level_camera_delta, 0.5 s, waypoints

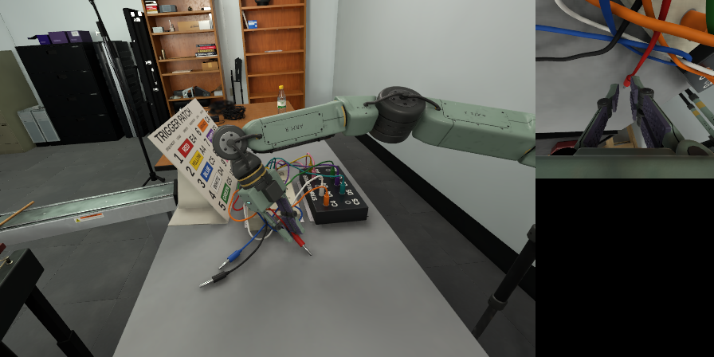R 29 391 444, 48 87 -12, 67 -27 69, 18. Base. Camera 447, -3 49 87, 100 6 0

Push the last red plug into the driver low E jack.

R515505497531511531500 B500500500
